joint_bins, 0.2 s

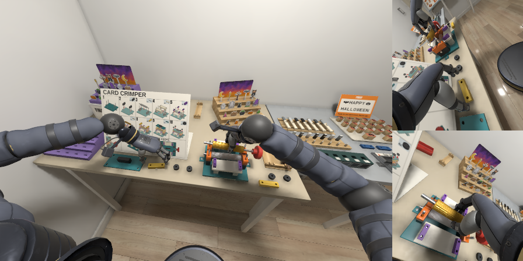R joints 66 25 -63 116 41 -98 68, 511 -25 110, -1 7 -100, 99 11 0, 21, tips 15 29 124, 24 65 125, 7 65 126, -10 43 56, -22 41 51. L joints 89 81 -100 118 111 -52 -48, 409 273 49, 0 0 -100, -28 96 0, 85, tips 15 3 124, 24 -96 126, 7 -96 125, -10 -40 66, -21 -39 60. Torso joints 653. Base. Camera 132 21 522, 72 18 -67, 25 -97 0

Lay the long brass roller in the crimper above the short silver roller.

126 128 126 128 125 129 129 16 128 128 128 128 128 128 128 128 128 128 128 128 128 128 128 128 128 128 128 128 128 128 225 128 128 128 128 128 128 128 128 128 128 128 128 128 128 128 128 128 128 128
